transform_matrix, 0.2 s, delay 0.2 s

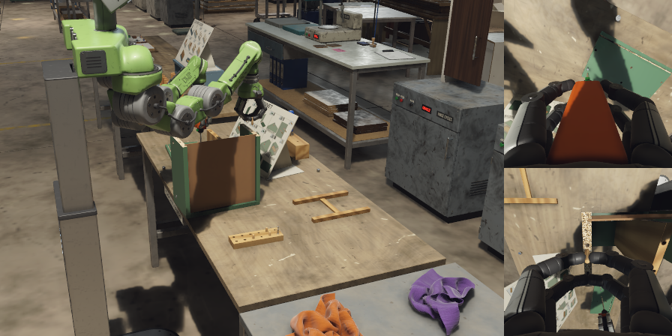R 556 186 324, 0 2 -100, -100 -5 0, 2, tips 18 -10 131, 18 9 130, -18 5 131, -18 -6 131. L 463 561 206, 2 1 -100, -33 95 0, 35, tips 20 24 145, 18 -27 146, -18 -25 146, -18 26 146. Base. Camera -167 -1741 988, 33 86 -39, 94 -35 0
right matrix: 0.052 -0.999 -0.002 0.556 -0.998 -0.052 0.024 0.186 -0.024 0.001 -1.000 0.324; gripper: 0.002; thumb: 0.018 -0.010 0.131; index: 0.018 0.009 0.130; middle: -0.018 0.005 0.131; ring: -0.018 -0.006 0.131
left matrix: -0.945 -0.326 0.022 0.463 -0.326 0.945 0.011 0.561 -0.024 0.003 -1.000 0.206; gripper: 0.035; thumb: 0.020 0.024 0.145; index: 0.018 -0.027 0.146; middle: -0.018 -0.025 0.146; ring: -0.018 0.026 0.146
base: 0.000 0.000 0.000

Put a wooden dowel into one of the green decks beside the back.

right matrix: 0.051 -0.999 -0.009 0.554 -0.990 -0.052 0.131 0.184 -0.132 0.002 -0.991 0.305; gripper: 0.000; thumb: 0.018 -0.002 0.126; index: 0.019 -0.006 0.119; middle: -0.018 -0.010 0.121; ring: -0.018 0.009 0.121
left matrix: -0.945 -0.326 0.021 0.463 -0.326 0.945 0.011 0.561 -0.023 0.003 -1.000 0.207; gripper: 0.020; thumb: 0.019 -0.006 0.131; index: 0.017 0.018 0.123; middle: -0.018 0.018 0.123; ring: -0.018 -0.018 0.123
